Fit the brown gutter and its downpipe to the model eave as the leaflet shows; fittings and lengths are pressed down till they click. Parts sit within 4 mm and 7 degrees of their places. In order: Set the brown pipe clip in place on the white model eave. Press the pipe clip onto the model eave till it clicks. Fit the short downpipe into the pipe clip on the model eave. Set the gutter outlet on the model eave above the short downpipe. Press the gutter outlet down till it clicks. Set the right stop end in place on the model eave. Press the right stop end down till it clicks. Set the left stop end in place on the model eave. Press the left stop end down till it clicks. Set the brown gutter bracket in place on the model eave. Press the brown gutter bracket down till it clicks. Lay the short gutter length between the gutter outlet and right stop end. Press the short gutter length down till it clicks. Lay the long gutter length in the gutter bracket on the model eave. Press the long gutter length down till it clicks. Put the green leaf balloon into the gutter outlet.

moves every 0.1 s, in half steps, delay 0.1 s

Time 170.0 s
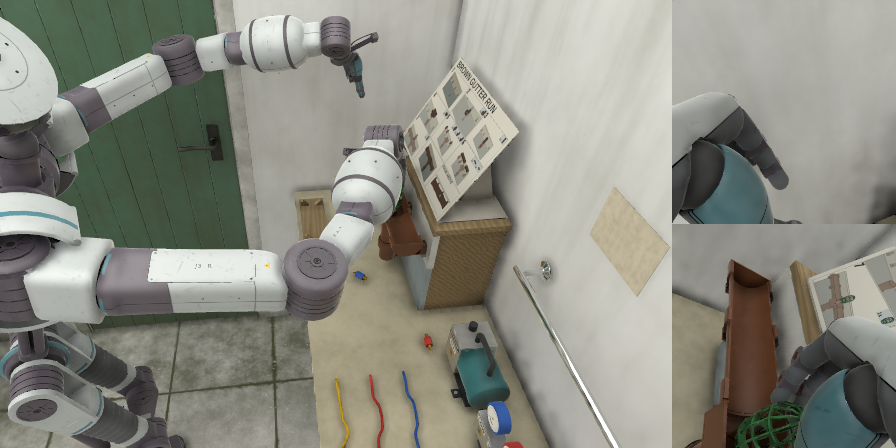C542 R547710523517599496534498594039t521528653i534587654m509587654e494664393 L522673600531595504512500401019t522469653i522415655m508446593e394641574

R500526500
R500526500
R500526500
R500524500
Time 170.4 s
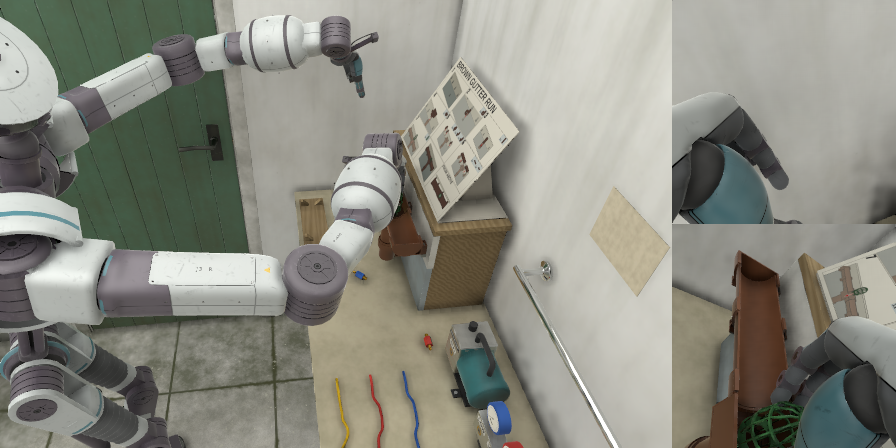C542 R547716523517598496534498594039t521528653i534587654m509587654e494668393 L522673600531595504512500401019t522469653i522415655m508446593e394641574

R500520500
R500512500
hold
hold
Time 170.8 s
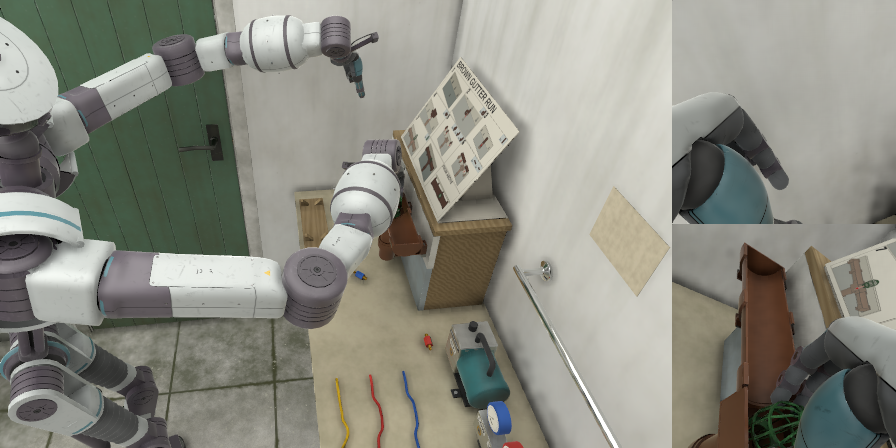C542 R547719523517598496533498594038t521528652i534587654m509587654e493669393 L522673600531595504512500401019t522469653i522415655m508446593e394641574

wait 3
R501500498t500506499m500496499
Rt500502500i500499500m500499500
Rt500499500i500501500m500501500
hold
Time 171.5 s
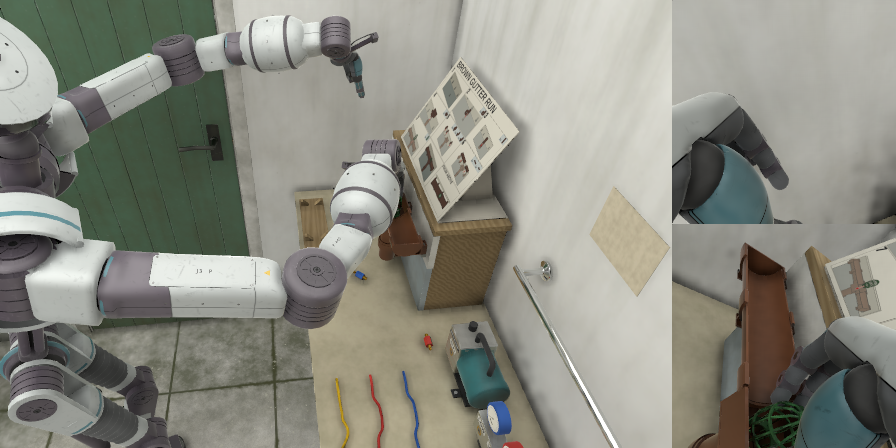C542 R547719523517598496534498594039t521528653i534587654m509588654e493669393 L522673600531595504512500401019t522469653i522415655m508446593e394641574

Rt500499500i500501500m500501500
Rt500499500i500501500m500501500
Rt500497500i500503500m500503500
Rt500493500i500508500m500508500
Rt500491500i500511500m500510500
Ri500507500m500506500
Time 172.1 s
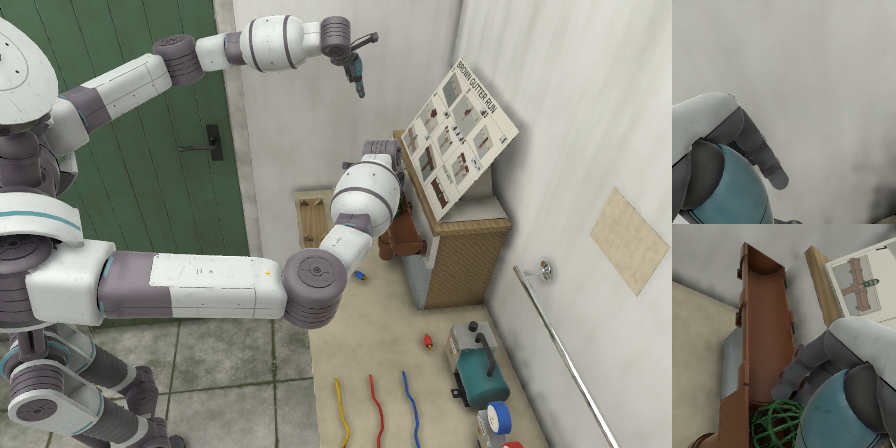C542 R547720523517598496534498594053t521521653i534594654m509595654e493669393 L522673600531595504512500401019t522469653i522415655m508446593e394641574

Rm500504500
hold
R499498502 Lt500503500i500498500
R497482503t500500501m500503501 Lt499506500i499494500
R495464502 Lt500509500i499491500
